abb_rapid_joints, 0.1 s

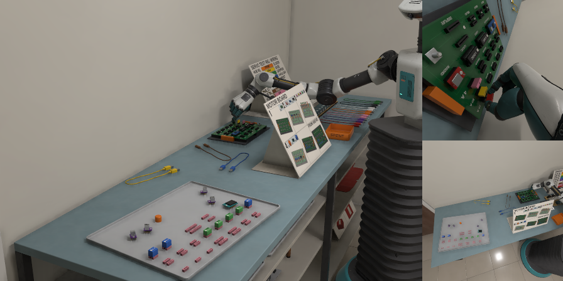R joints 40 49 62 65 -64 -78, 577 -604 44, 37 -36 -86, 72 70 1, 4, tips 13 33 124, 16 60 126, 7 45 62, -10 43 56, -22 41 51. Torso joints 280. Base. Camera 1383 1631 722, -28 -91 -31, -96 29 0
MoveAbsJ [40.0,49.2,62.4,64.9,-64.4,-78.3], vmax, fine, tool0;
g_MoveTo 4.2;
Set_thumb [13.3,33.2,123.7];
Set_index [16.4,60.1,125.7];
Set_middle [6.6,44.8,62.5];
Set_ring [-10.1,42.7,56.2];
Set_little [-22.3,41.4,50.8];
Set_torso [280.4];
Set_base [0.0,0.0,0.0];

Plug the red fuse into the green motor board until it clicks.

MoveAbsJ [40.3,48.6,61.1,64.5,-64.2,-79.4], vmax, fine, tool0;
g_MoveTo 0.0;
Set_thumb [20.2,63.2,110.7];
Set_index [21.3,30.6,111.7];
Set_middle [6.5,44.3,62.8];
Set_ring [-10.3,42.9,56.1];
Set_little [-22.0,41.4,50.7];
Set_base [-0.1,-0.1,0.0];
